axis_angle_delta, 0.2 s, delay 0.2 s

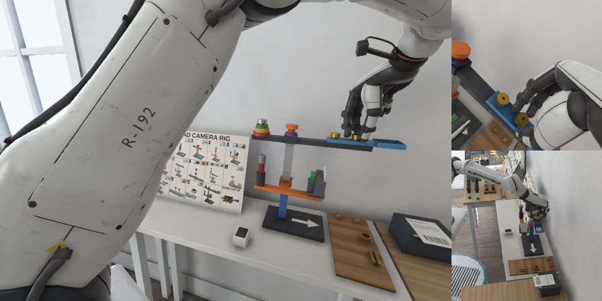R 745 -134 354, 3 2 -100, 83 55 3, 20, tips 16 43 176, 41 81 178, 9 87 178, -14 59 88, -30 57 80. Camera 74 -211 481, 72 62 -31, 65 -76 1

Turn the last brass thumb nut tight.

position: 0.0 0.0 0.0; rotation: 0.06 0.96 -0.28 0.1; gripper: 0.0; thumb: 0.3 2.1 -0.4; index: -0.7 -1.3 -0.3; middle: 0.4 -1.1 -0.3; ring: 0.0 0.0 -0.1; little: 0.0 0.0 0.0
